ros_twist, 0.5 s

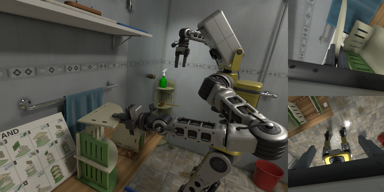R 348 -77 521, 0 0 -100, 0 -100 0, 110. L 325 523 327, 97 15 -17, -14 -18 -97, 7. Base. Camera -108 928 602, 57 -77 -28, -79 -61 8

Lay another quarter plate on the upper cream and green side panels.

right_twist: {linear: {x: 0.000, y: 0.000, z: 0.000}, angular: {x: 0.00, y: 0.00, z: 0.00}}
right_gripper: {position: 0.110}
left_twist: {linear: {x: 0.007, y: 0.025, z: -0.118}, angular: {x: 0.29, y: -0.23, z: 0.06}}
left_gripper: {position: 0.000}
cmd_vel: {linear: {x: 0.000, y: 0.000}, angular: {z: 0.000}}
